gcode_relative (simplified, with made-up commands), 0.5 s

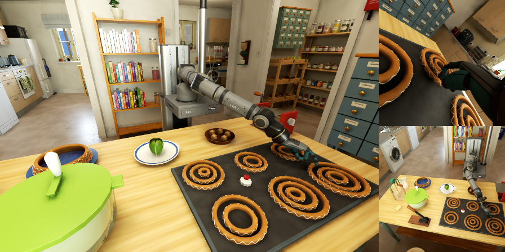R 708 186 39, 20 14 -97, 79 55 25, 0, tips 28 66 79, 25 92 102, 4 34 54. Base. Camera 1024 -396 433, -84 36 -41, 39 92 -1

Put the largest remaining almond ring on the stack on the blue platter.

G91 G1 X-3.3 Y-2.7 Z-20.1 A0.1 B0.2 C0.0 S0.0
